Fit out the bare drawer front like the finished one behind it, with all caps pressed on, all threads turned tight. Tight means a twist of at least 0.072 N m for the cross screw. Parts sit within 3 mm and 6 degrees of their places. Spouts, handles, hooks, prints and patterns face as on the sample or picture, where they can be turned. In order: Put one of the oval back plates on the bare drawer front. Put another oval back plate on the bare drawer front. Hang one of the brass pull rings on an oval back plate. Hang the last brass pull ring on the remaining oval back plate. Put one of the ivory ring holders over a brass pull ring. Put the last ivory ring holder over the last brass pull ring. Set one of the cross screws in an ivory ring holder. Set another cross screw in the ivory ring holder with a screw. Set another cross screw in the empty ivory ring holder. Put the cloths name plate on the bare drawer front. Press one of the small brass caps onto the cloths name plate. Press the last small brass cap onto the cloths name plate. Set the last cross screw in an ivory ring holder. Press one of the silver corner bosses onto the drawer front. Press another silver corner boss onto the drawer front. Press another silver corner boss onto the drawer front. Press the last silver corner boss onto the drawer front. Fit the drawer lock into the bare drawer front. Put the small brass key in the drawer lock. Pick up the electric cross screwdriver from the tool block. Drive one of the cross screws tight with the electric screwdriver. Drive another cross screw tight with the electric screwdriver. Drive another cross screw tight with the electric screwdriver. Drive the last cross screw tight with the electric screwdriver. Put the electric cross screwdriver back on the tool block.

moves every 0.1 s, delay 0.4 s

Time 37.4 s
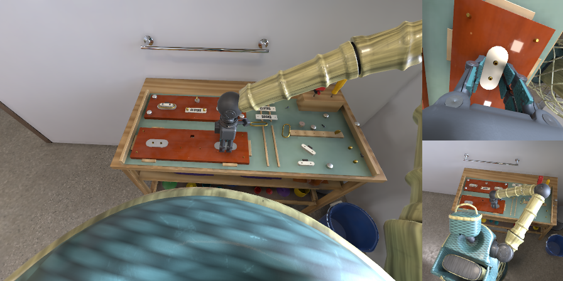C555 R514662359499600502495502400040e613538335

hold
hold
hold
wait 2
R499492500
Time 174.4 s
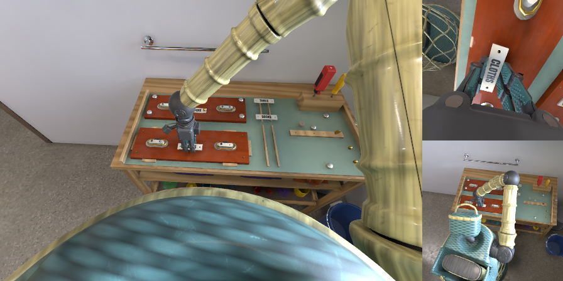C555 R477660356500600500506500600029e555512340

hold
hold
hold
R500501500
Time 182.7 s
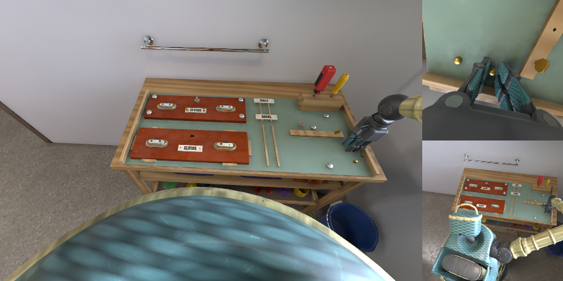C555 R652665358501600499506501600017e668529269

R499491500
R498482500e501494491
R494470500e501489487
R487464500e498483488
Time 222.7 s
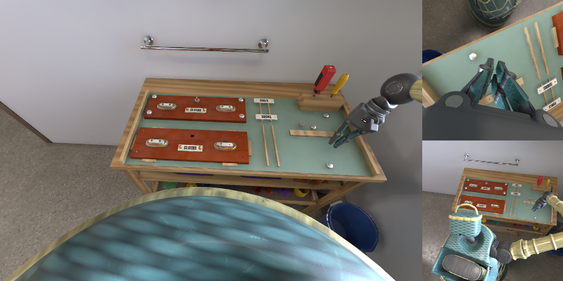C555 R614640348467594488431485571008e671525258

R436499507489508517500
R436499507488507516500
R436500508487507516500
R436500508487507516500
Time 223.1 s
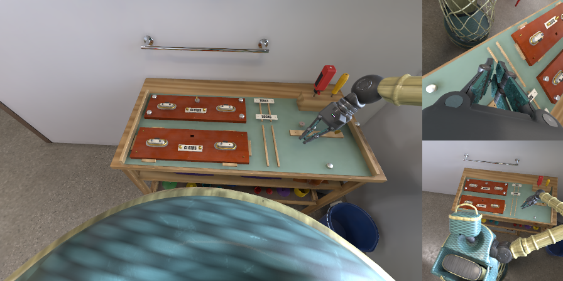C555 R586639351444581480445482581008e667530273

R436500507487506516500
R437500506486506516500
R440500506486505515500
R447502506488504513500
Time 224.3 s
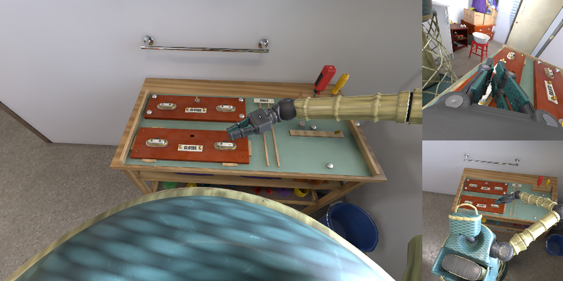C555 R521644358409526469468502595008e651566310

hold
hold
hold
hold
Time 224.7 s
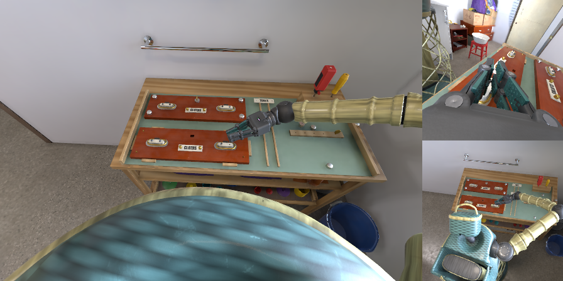C555 R520647359408525469469502595008e651569311

R500501500501500500500
R501504500502499500500
R501505499502499501500
R501505499502500501500
R500506500501500500500
R500506500
R500505500
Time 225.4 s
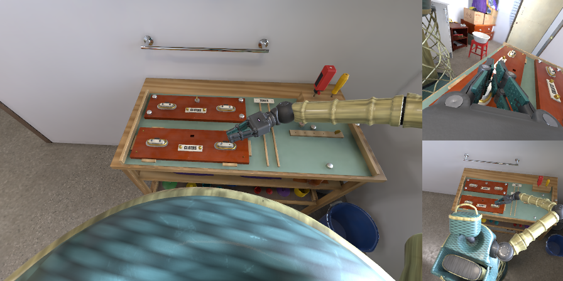C555 R521648359408525469468500595008e651569311

R500505500
R499505500
R499505500
R499505500
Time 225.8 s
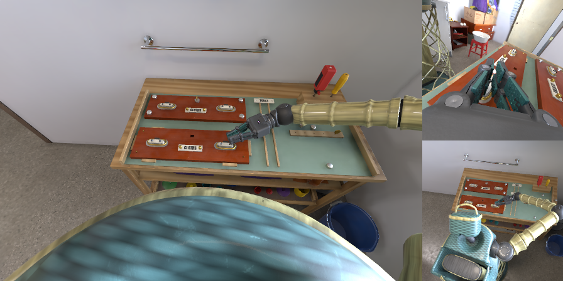C555 R521650358408525469468499595008e651571311

R500505499
R500505499
R500504500
R500503500
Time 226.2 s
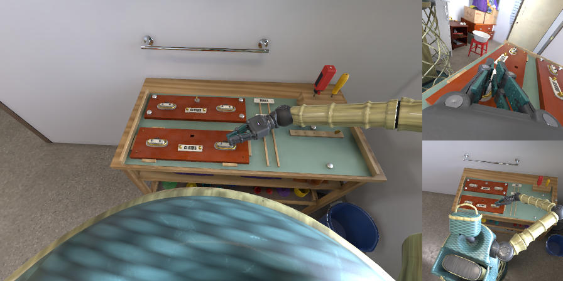C555 R521653359408525469468499595008e651573311

R500502500
R500500500
hold
hold
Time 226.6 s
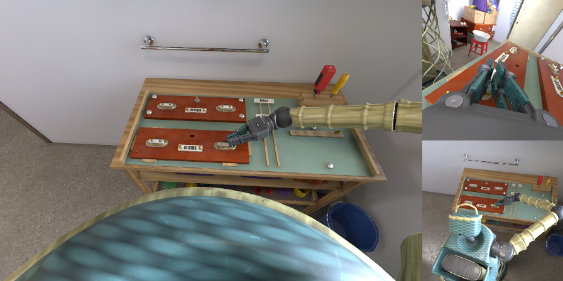C555 R521654358408525469468499595008e651574311

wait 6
R499500500
hold
hold
R499500499
hold
R500500499
R501500499
hold
R501500500
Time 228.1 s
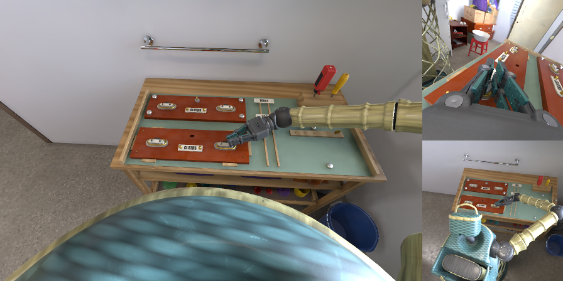C555 R521654358408525469468499595008e650574311

hold
hold
R500501501
R500501500
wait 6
R499501500
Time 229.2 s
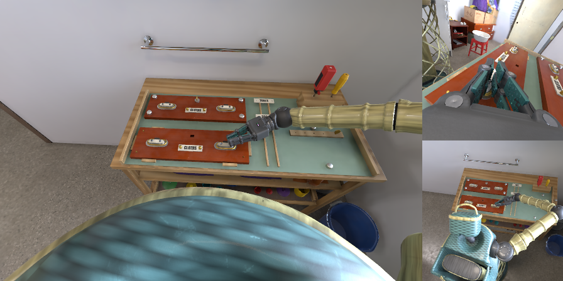C555 R521654359408525469468499595008e651574311

R498500500
hold
R498500499
R500500498
hold
R501500498
hold
R501500499
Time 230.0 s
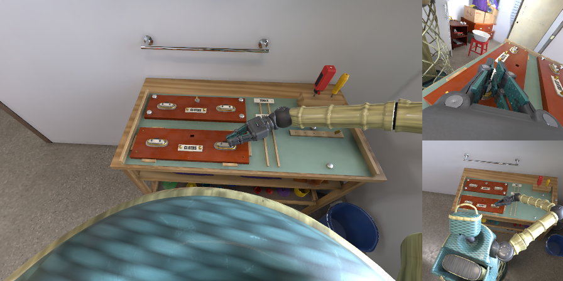C555 R521654358408526469468499595008e650574311

R502500500
R501501501
hold
R500501502
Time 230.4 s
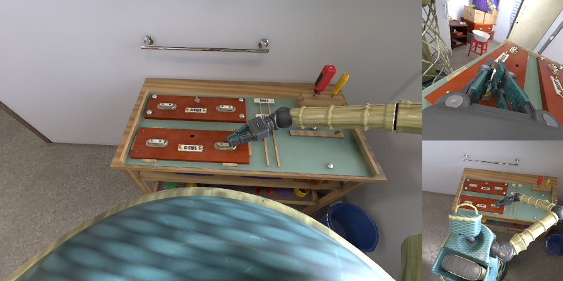C555 R521654358408525469468498595008e651574311

R499501502
hold
R498501501
hold
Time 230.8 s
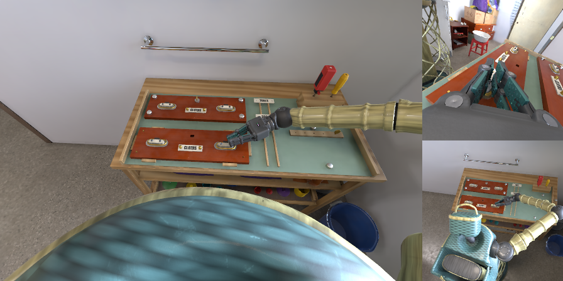C555 R521654358408525469467499595008e651574311

R499501499
hold
hold
R500500500
hold
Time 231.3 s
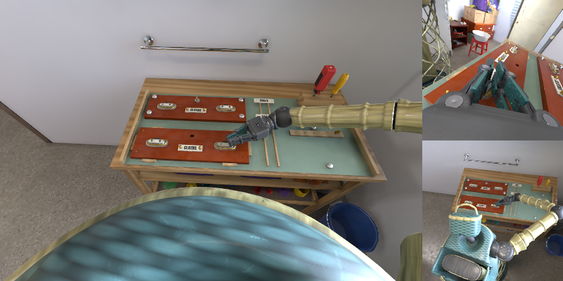C555 R521654359408525469468499595008e650574312

hold
hold
hold
hold
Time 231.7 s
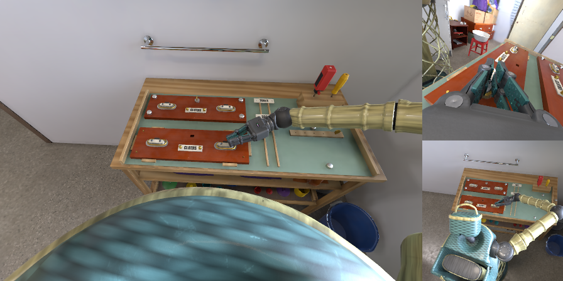C555 R521655358408525469468499595008e651574311

hold
R501499500
hold
R500500500
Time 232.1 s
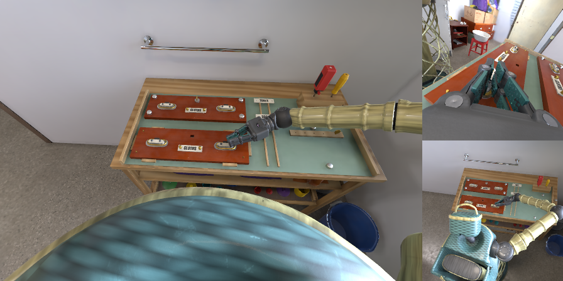C555 R521655358408525469468499595008e651574311

hold
hold
hold
R500500500500500500512
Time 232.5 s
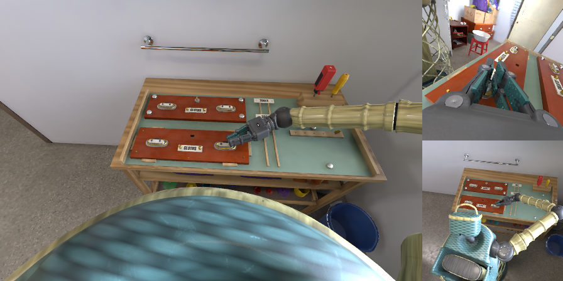C555 R521654358408525469468499595008e651574311

hold
hold
hold
hold
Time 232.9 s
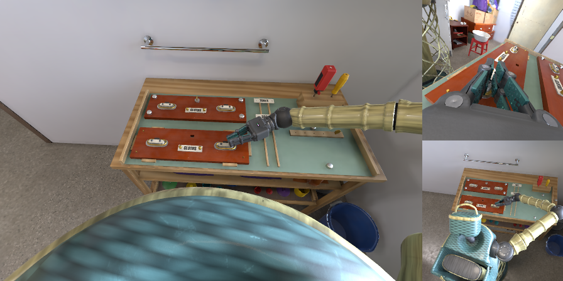C555 R521655358408525469468499595008e651574311

hold
R499492500
R501485500500500499526
R509483498501500496500
R520486495502500492500
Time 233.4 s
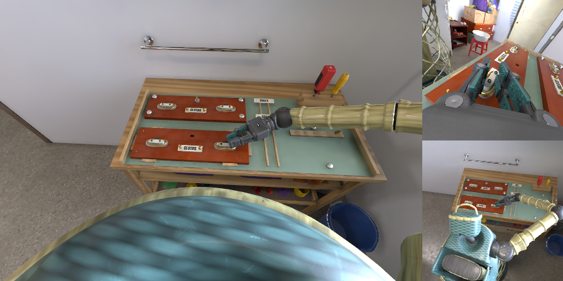C555 R521655358408525469468499595020e651574311

R535491492503500487500
R547498489504500482500
R555500488505501479500
R559501487506501477500
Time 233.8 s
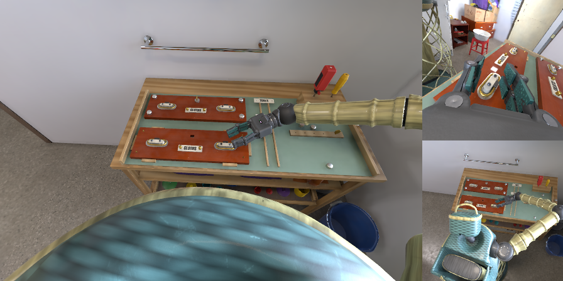C555 R524649358409529469468499595046e652569310

R561501486506500476500
R561501486505500476500
R561501487505501476500
R561500487506501476500e484440480
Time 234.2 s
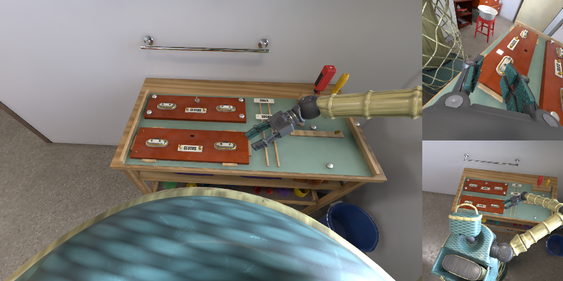C555 R545648353420554474470502595046e658549299

R561500486506501476500
R561500486506501475500
R562500487506501475500
R562500487506501476500
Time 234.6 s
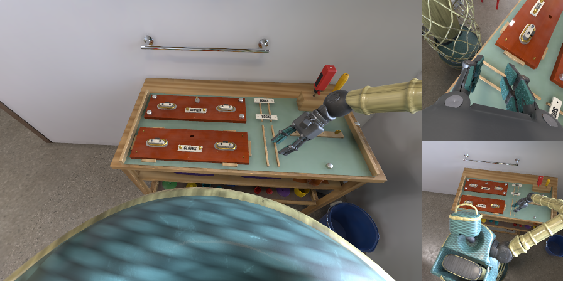C555 R572649347443580481473503596046e658525287

R558500488506501477500
R552500489506501479500
R539506492504501484500
R525513495503501489500
